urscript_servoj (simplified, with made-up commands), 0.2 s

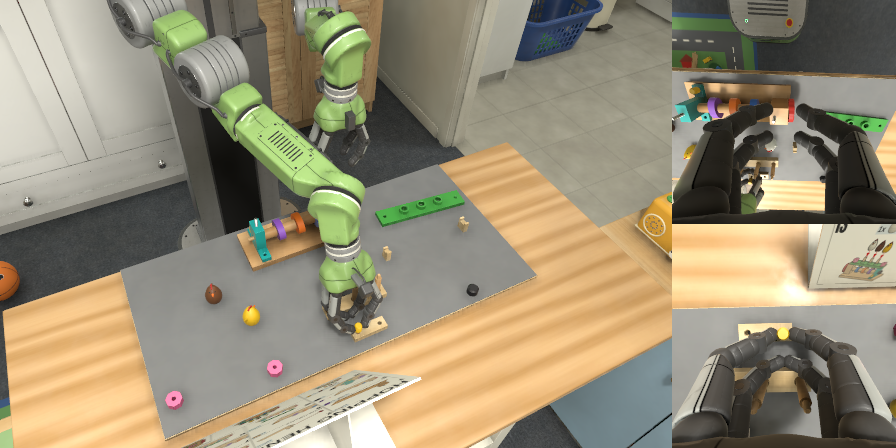R joints -21 44 19 16 13 -72 133, 696 10 37, 31 1 -95, 1 -100 0, 10, tips 18 -14 146, 18 12 146, -18 6 146, -18 -6 146. L joints -15 -36 88 62 63 -151 -11, 420 109 169, 0 0 -100, -2 100 0, 25, tips 18 21 147, 18 -20 147, -18 -21 146, -18 21 147. Torso joints 755. Base. Camera 1131 -249 869, -59 30 -75, 43 90 2
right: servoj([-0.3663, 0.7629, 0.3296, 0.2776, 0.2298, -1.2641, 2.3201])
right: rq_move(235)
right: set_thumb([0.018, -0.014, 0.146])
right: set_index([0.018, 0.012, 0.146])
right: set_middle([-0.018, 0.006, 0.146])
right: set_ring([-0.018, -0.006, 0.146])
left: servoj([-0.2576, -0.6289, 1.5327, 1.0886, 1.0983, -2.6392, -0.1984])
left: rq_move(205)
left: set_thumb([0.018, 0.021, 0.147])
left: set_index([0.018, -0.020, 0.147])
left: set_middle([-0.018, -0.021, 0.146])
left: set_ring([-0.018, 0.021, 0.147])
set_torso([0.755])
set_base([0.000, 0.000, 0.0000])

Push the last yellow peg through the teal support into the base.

right: rq_move(255)
right: set_thumb([0.018, -0.007, 0.144])
right: set_index([0.018, 0.003, 0.142])
right: set_middle([-0.018, -0.001, 0.142])
right: set_ring([-0.018, 0.001, 0.142])
left: set_ring([-0.018, 0.020, 0.147])
set_base([0.000, 0.000, -0.0001])
